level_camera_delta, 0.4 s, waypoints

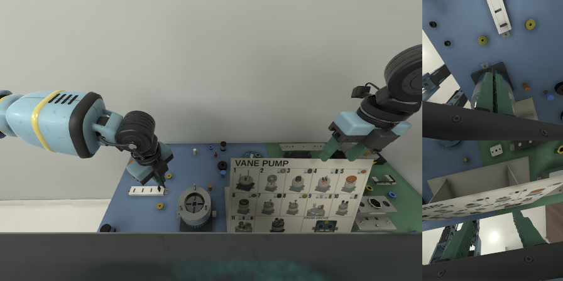R 324 303 240, 0 100 0, 100 0 0, 59. L -161 433 244, 0 100 -1, 57 0 82, 2. Base. Head 0 46. Camera 623, 0 72 70, 100 0 0

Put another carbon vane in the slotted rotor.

R500500500 L562477467499449500498 B500500500
